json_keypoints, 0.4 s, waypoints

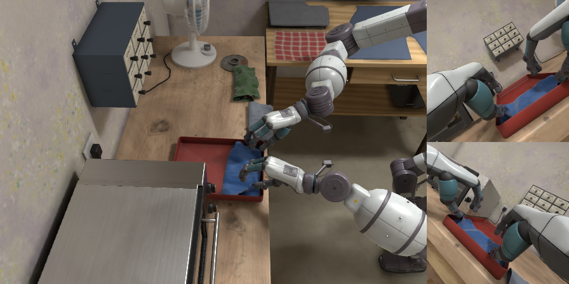R 757 136 891, 57 25 -79, 71 33 62, 37, tips 21 28 154, 30 86 155, 6 85 154. L 772 289 900, 68 -14 -72, -70 15 -69, 35, tips 21 -30 153, 30 -86 154, 6 -85 154. Base. Camera 791 1004 1855, 9 -67 -74, -100 -9 -4
{"right": {"points": [689.1, 106.2, 985.7, 736.8, 126.5, 873.8, 777.4, 145.1, 909.0], "thumb": [20.8, 28.1, 154.0], "index": [30.1, 85.5, 154.5], "middle": [5.6, 85.3, 154.1]}, "left": {"points": [690.4, 305.9, 986.3, 752.7, 293.2, 880.9, 791.4, 284.9, 919.1], "thumb": [21.2, -30.1, 153.2], "index": [29.9, -85.5, 154.4], "middle": [5.6, -85.4, 154.2]}, "base": [0.0, 0.0, 0.000]}

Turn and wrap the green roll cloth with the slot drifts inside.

{"right": {"points": [672.3, 103.4, 998.1, 720.3, 123.8, 886.6, 759.8, 141.9, 920.6], "thumb": [21.4, 30.3, 153.0], "index": [30.0, 85.6, 154.5], "middle": [5.6, 85.6, 154.0]}, "left": {"points": [673.7, 305.8, 997.2, 735.8, 293.0, 891.7, 774.6, 284.7, 930.0], "thumb": [21.4, -29.9, 152.7], "index": [29.9, -85.6, 154.3], "middle": [5.6, -84.7, 154.7]}, "base": [0.2, -0.2, 0.000]}
